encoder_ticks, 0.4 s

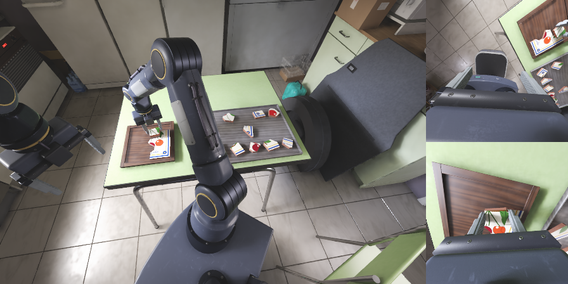R joints 13 36 -6 87 -20 52 29, 501 -364 58, -1 0 -100, -58 -82 0, 52. L joints -48 30 0 77 -13 88 51, 373 -59 318, 0 0 -100, 0 -100 0, 110. Torso joints 443. Base. Head -60 55. Camera 8 -64 686, 28 -49 -82, -87 -49 0
2194,2462,1977,3040,1823,2643,2380,52,1498,2390,2048,2927,1897,3049,2623,110,443,0,0,2048,1361,2679

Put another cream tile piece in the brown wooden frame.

2188,2477,1976,3026,1824,2642,2388,42,1498,2390,2048,2927,1897,3049,2623,110,443,0,0,2048,1362,2679
